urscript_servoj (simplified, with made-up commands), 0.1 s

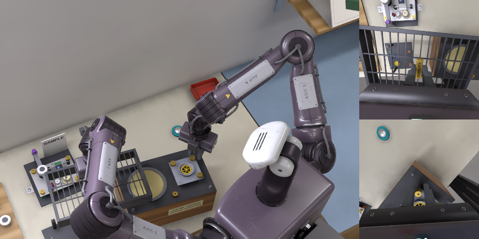R joints 133 26 -127 124 -56 23 71, 387 -103 178, 0 0 -100, -94 -35 0, 21. L joints 138 35 -134 104 -69 33 -54, 486 214 245, 0 0 -100, -41 -91 0, 14. Torso joints 818. Base. Camera -234 713 1802, 38 -44 -82, -69 -72 7
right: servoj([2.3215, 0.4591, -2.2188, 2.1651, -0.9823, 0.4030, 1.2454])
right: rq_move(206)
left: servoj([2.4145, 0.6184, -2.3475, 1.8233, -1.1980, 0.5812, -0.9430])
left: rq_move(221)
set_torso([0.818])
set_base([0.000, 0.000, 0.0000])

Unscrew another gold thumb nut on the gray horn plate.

right: servoj([2.3010, 0.4053, -2.1599, 2.1741, -0.9848, 0.4003, 1.3269])
left: servoj([2.4216, 0.6242, -2.3465, 1.8315, -1.2013, 0.5810, -0.9414])
left: rq_move(255)
set_base([0.000, 0.000, -0.0001])
